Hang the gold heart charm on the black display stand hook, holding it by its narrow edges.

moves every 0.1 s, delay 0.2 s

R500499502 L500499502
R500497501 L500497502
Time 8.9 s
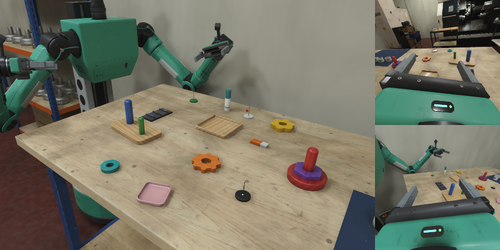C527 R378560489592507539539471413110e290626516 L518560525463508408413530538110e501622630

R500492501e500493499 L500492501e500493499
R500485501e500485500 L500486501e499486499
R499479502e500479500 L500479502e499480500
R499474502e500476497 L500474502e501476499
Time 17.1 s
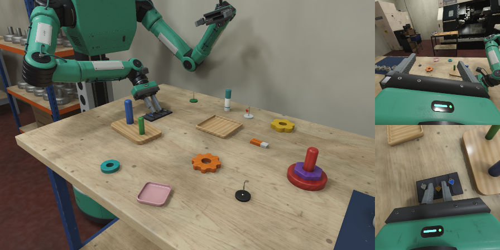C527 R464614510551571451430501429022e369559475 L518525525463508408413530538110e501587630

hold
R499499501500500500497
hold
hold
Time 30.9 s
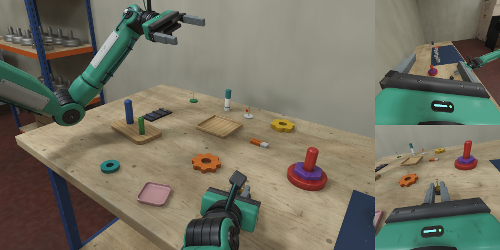C527 R530605379541522589591499459014e473588243 L500525440577508437438530428110e395587455

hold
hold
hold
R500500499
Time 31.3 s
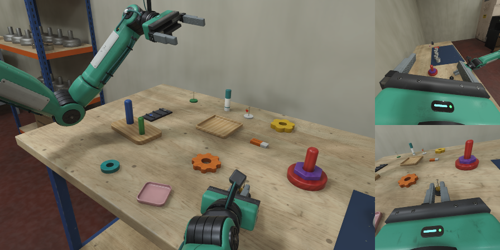C527 R530605380540522589591500459014e472590245 L500525440577508437438530428110e395587455

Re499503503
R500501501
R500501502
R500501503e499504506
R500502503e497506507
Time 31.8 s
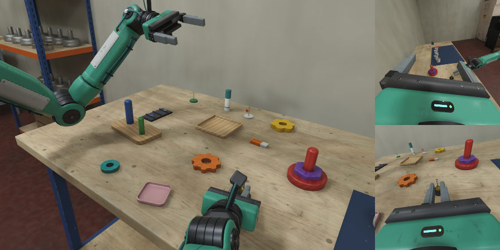C527 R531606380541522589591499459014e472591245 L500525440577508437438530428110e395587455

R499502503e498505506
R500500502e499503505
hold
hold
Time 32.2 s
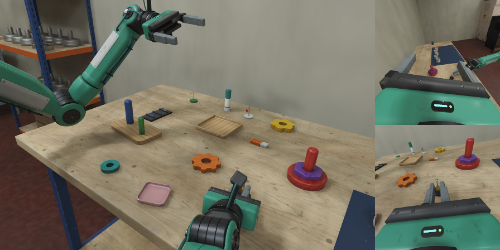C527 R531607382541522589591499459014e471593247 L500525440577508437438530428110e395587455

hold
R499499500500500500522
hold
hold
hold
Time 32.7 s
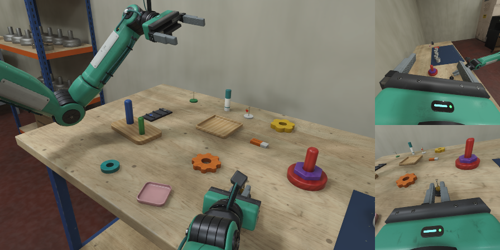C527 R531607382541522589591499459014e470593248 L500525440577508437438530428110e395587455

hold
hold
hold
hold
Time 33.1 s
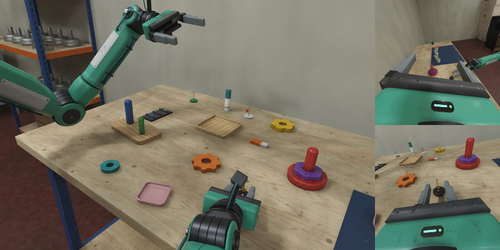C527 R531607382541522589591499459036e470593248 L500525440577508437438530428110e395587455

hold
hold
R497496497
R496492493499500501500e497500496
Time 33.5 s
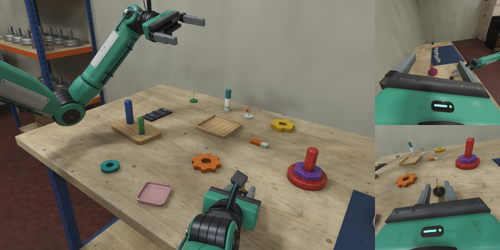C527 R531607382541522589591499459036e470593248 L500525440577508437438530428110e395587455

R495487489497500502500
R493482486493500503500
R492476483489500505500
R492472482487500507500
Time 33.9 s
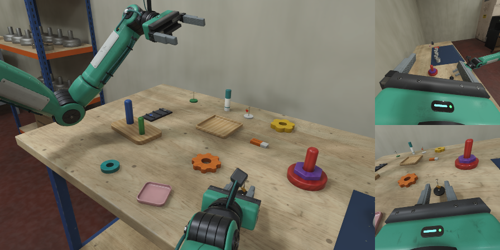C527 R530605380540524588591500458036e469593246 L500525440577508437438530428110e395587455

R492471482487500507500
R493472484487500506500
R494476487489500505500
R495480490491500504500
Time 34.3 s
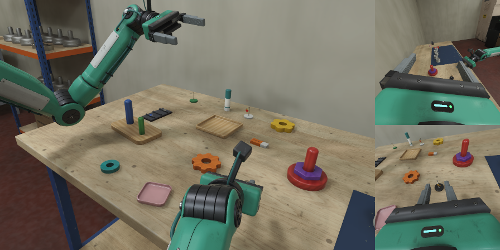C527 R527594372538543582591500458036e475584240 L500525440577508437438530428110e395587455

R496486494494500503500
R497491496496500502500
R498495498
hold
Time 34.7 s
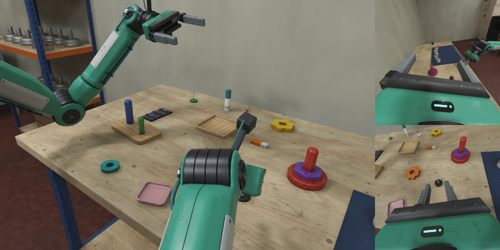C527 R526585367535556575591500458036e480577239 L500525440577508437438530428110e395587455

R499499500
hold
hold
hold
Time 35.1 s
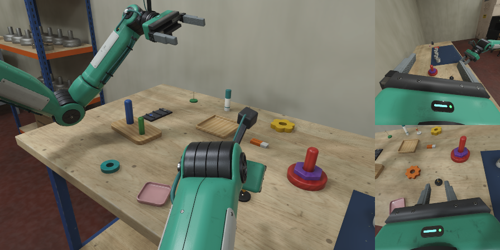C527 R525584367534557574591500458036e481576239 L500525440577508437438530428110e395587455

hold
hold
hold
hold
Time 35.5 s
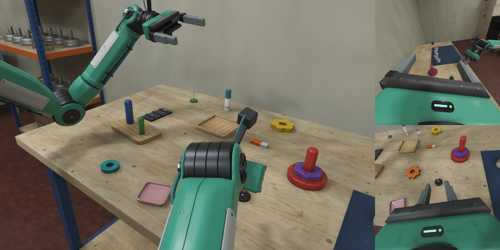C527 R525585367534557574591500458036e481576239 L500525440577508437438530428110e395587455

hold
hold
hold
hold
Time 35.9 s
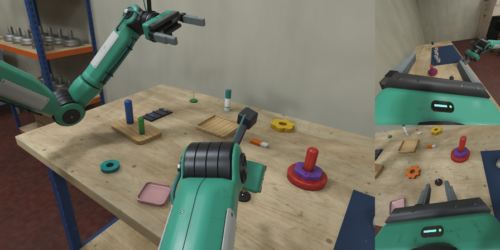C527 R525585367534557574591500458036e481576239 L500525440577508437438530428110e395587455

hold
hold
hold
hold
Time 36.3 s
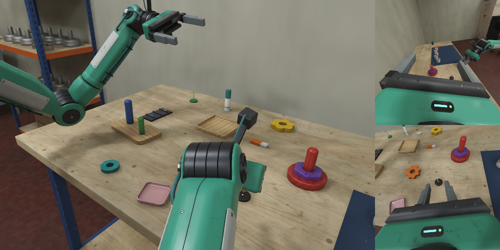C527 R525585367534557574591500458036e481576239 L500525440577508437438530428110e395587455

hold
hold
hold
hold
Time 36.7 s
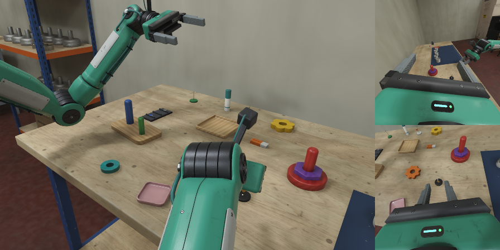C527 R525585367534557574591500458036e481576239 L500525440577508437438530428110e395587455

hold
hold
hold
hold
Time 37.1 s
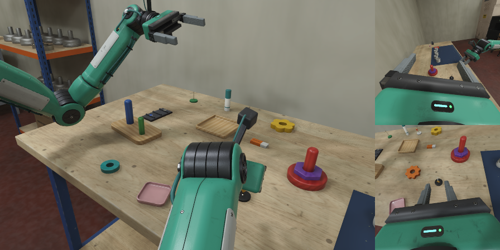C527 R525585367534557574591500458036e481576239 L500525440577508437438530428110e395587455

hold
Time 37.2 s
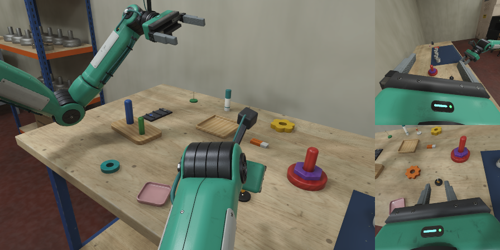C527 R525585367534557574591500458036e481576239 L500525440577508437438530428110e395587455

hold
hold
hold
hold
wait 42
done
